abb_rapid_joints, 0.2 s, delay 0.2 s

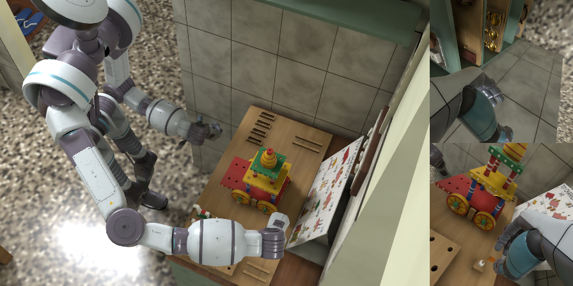R joints 75 42 -67 62 106 -72 -71, 790 -291 965, 0 0 -100, 14 99 0, 17, tips 21 39 153, 34 77 155, 9 77 154. L joints -4 2 -17 107 132 100 156, 332 275 712, -44 83 -34, -71 -9 70, 56, tips 22 -19 153, 30 -96 155, 6 -96 154. Torso joints 557. Base. Camera 834 -949 2585, -19 50 -84, 95 31 -3
T_ROB_R: MoveAbsJ [74.8,41.8,-66.6,62.3,105.7,-72.4,-71.4], vmax, fine, tool0;
T_ROB_R: g_MoveTo 17.1;
T_ROB_R: Set_thumb [21.4,39.3,153.4];
T_ROB_R: Set_index [34.0,76.7,154.7];
T_ROB_R: Set_middle [9.2,76.8,154.4];
T_ROB_L: MoveAbsJ [-4.0,2.4,-16.7,106.6,132.4,99.5,156.3], vmax, fine, tool0;
T_ROB_L: g_MoveTo 56.3;
T_ROB_L: Set_thumb [21.5,-19.3,153.4];
T_ROB_L: Set_index [29.6,-95.7,154.9];
T_ROB_L: Set_middle [6.2,-96.3,154.5];
Set_torso [556.5];
Set_base [0.0,0.0,0.0];

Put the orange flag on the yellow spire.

T_ROB_R: MoveAbsJ [73.2,40.7,-66.2,60.3,105.5,-72.1,-73.7], vmax, fine, tool0;
T_ROB_R: g_MoveTo 8.4;
T_ROB_R: Set_thumb [21.4,45.3,153.4];
T_ROB_R: Set_index [34.0,70.7,154.7];
T_ROB_R: Set_middle [9.2,71.8,154.4];
T_ROB_L: MoveAbsJ [-4.0,2.4,-16.7,106.7,132.4,99.5,156.3], vmax, fine, tool0;
T_ROB_L: Set_thumb [21.6,-19.5,153.4];
T_ROB_L: Set_index [29.6,-95.8,154.8];
T_ROB_L: Set_middle [6.2,-96.4,154.5];
Set_base [-0.1,0.0,0.0];
